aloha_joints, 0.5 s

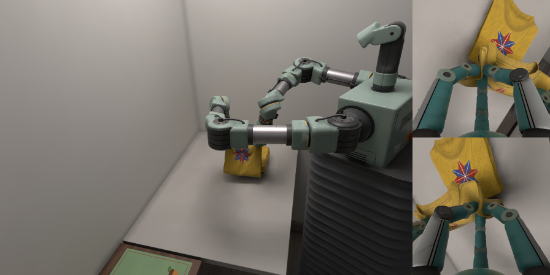R joints 100 -10 -103 94 -131 105 95, 451 114 188, 33 -14 -93, -86 38 -36, 4, tips 0 -12 146, 5 3 147, -11 4 145. L joints 91 44 -94 92 -104 79 -66, 570 188 187, 14 -33 -93, -1 -94 33, 4, tips 0 11 145, 9 -5 144, -9 -3 144. Torso joints 379. Base. Camera -292 1004 871, 69 -54 -48, -66 -75 -10
[1.589, 0.770, -1.639, 1.605, -1.824, 1.378, -1.145, 0.03, 0.000, 0.011, 0.145, 0.009, -0.005, 0.144, -0.009, -0.003, 0.144, 1.752, -0.169, -1.802, 1.640, -2.286, 1.828, 1.655, 0.03, 0.000, -0.012, 0.146, 0.005, 0.003, 0.147, -0.011, 0.004, 0.145, 0.379, 0.000, 0.000, 0.000]

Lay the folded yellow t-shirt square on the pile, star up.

[1.528, 0.654, -1.649, 1.520, -1.879, 1.309, -1.081, 0.00, 0.000, 0.001, 0.139, -0.004, 0.002, 0.137, 0.004, 0.002, 0.136, 1.692, -0.072, -1.860, 1.675, -2.332, 1.764, 1.648, 0.24, 0.000, 0.016, 0.127, -0.030, -0.018, 0.111, 0.022, -0.012, 0.117, 0.379, 0.000, 0.000, 0.000]
